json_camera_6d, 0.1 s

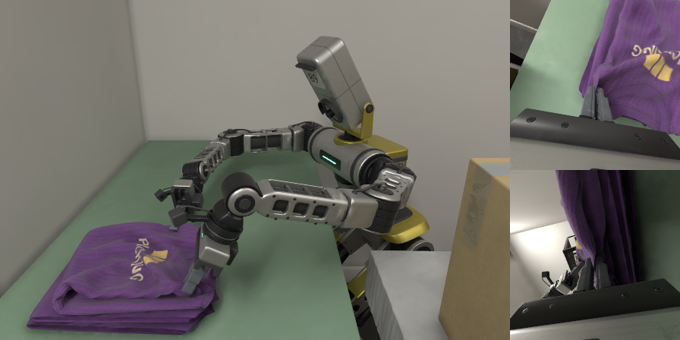R -193 143 963, -12 65 -75, 6 76 65, 6. L -123 214 747, -47 83 30, -9 -38 92, 4. Base. Camera 1371, -2 -92 -38
{"right": {"position": [-0.193, 0.143, 0.963], "rotation": [-0.991, -0.035, 0.129, 0.058, 0.757, 0.650], "gripper": 0.006}, "left": {"position": [-0.123, 0.214, 0.747], "rotation": [-0.877, -0.409, -0.251, -0.085, -0.381, 0.921], "gripper": 0.004}, "base": [0.000, 0.000, 0.000]}

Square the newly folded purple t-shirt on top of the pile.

{"right": {"position": [-0.193, 0.147, 0.959], "rotation": [-0.990, -0.036, 0.133, 0.060, 0.757, 0.650], "gripper": 0.005}, "left": {"position": [-0.124, 0.215, 0.744], "rotation": [-0.876, -0.415, -0.248, -0.084, -0.374, 0.924], "gripper": 0.001}, "base": [0.000, 0.000, 0.000]}
